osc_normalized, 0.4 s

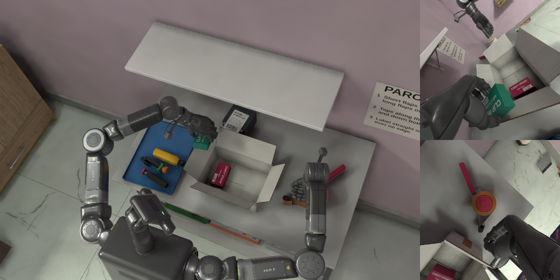R 495 -388 199, 4 74 -67, -3 -67 -74, 0, tips 15 41 124, 21 51 126, 4 50 125, -12 51 122, -28 53 110. L 570 19 231, 10 1 -99, -10 99 0, 56, tips 15 -10 125, 21 -81 126, 4 -81 125, -12 -74 121, -28 -77 109. Base. Camera -232 -532 1856, 42 28 -86, 37 -92 -11

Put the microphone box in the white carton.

[0.000, 0.001, 0.000, 0.000, 0.000, 0.000, 1.00, 0.000, 0.000, 0.000, 0.000, 0.000, 0.000, 0.000, 0.000, 0.000, 0.000, 0.000, 0.000, 0.000, 0.000, 0.000, -0.208, -0.520, 0.007, -0.008, 0.002, -0.143, 0.15, 0.000, 0.000, 0.000, 0.000, 0.000, 0.000, 0.000, 0.000, 0.000, 0.000, 0.000, 0.000, 0.000, 0.000, 0.000, 0.000, 0.000, 0.000]
